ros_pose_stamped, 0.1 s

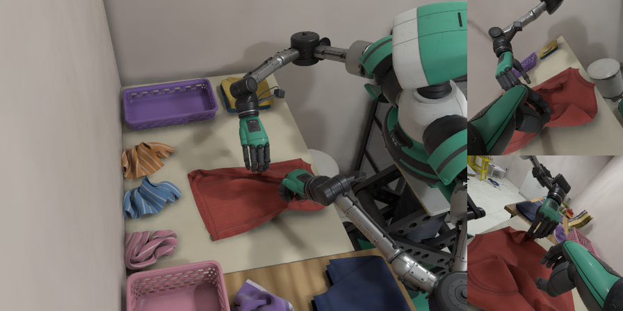R 489 -98 856, -2 21 -98, -4 98 21, 28, tips 15 26 124, 21 68 125, 4 69 125, -13 69 121, -27 71 109. L 413 26 832, 5 -17 -98, -25 95 -18, 0, tips 15 -46 122, 22 -55 125, 4 -55 124, -12 -51 122, -28 -53 109. Base. Camera 746 785 1772, -14 -71 -69, -98 20 0
right_pose: {position: {x: 0.4886, y: -0.0976, z: 0.8560}, orientation: {x: 0.019, y: -0.994, z: -0.104, w: 0.008}}
right_gripper: {position: 0.0277}
right_thumb: {thumb_x: 0.0153, thumb_y: 0.0257, thumb_z: 0.1244}
right_index: {index_x: 0.0209, index_y: 0.0682, index_z: 0.1251}
right_middle: {middle_x: 0.0038, middle_y: 0.0686, middle_z: 0.1250}
right_ring: {ring_x: -0.0125, ring_y: 0.0687, ring_z: 0.1215}
right_little: {little_x: -0.0274, little_y: 0.0708, little_z: 0.1093}
left_pose: {position: {x: 0.4130, y: 0.0261, z: 0.8323}, orientation: {x: -0.130, y: 0.987, z: -0.088, w: 0.014}}
left_gripper: {position: 0.0000}
left_thumb: {thumb_x: 0.0149, thumb_y: -0.0462, thumb_z: 0.1216}
left_index: {index_x: 0.0216, index_y: -0.0550, index_z: 0.1250}
left_middle: {middle_x: 0.0044, middle_y: -0.0553, middle_z: 0.1239}
left_ring: {ring_x: -0.0122, ring_y: -0.0508, ring_z: 0.1220}
left_little: {little_x: -0.0280, little_y: -0.0531, little_z: 0.1094}
base: {forward: 0.0000, left: 0.0000, turn_left: 0.000}

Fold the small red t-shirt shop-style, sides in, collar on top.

right_pose: {position: {x: 0.5289, y: -0.0819, z: 0.8617}, orientation: {x: 0.014, y: -0.991, z: -0.131, w: 0.005}}
right_gripper: {position: 0.0347}
right_thumb: {thumb_x: 0.0153, thumb_y: 0.0219, thumb_z: 0.1244}
right_index: {index_x: 0.0209, index_y: 0.0714, index_z: 0.1251}
right_middle: {middle_x: 0.0037, middle_y: 0.0718, middle_z: 0.1250}
right_ring: {ring_x: -0.0126, ring_y: 0.0719, ring_z: 0.1215}
right_little: {little_x: -0.0274, little_y: 0.0740, little_z: 0.1093}
left_pose: {position: {x: 0.4128, y: 0.0261, z: 0.8320}, orientation: {x: -0.130, y: 0.987, z: -0.088, w: 0.013}}
left_thumb: {thumb_x: 0.0171, thumb_y: -0.0590, thumb_z: 0.1154}
left_index: {index_x: 0.0203, index_y: -0.0433, index_z: 0.1201}
left_middle: {middle_x: 0.0039, middle_y: -0.0527, middle_z: 0.1225}
left_little: {little_x: -0.0279, little_y: -0.0530, little_z: 0.1094}
base: {forward: -0.0001, left: 0.0000, turn_left: 0.000}
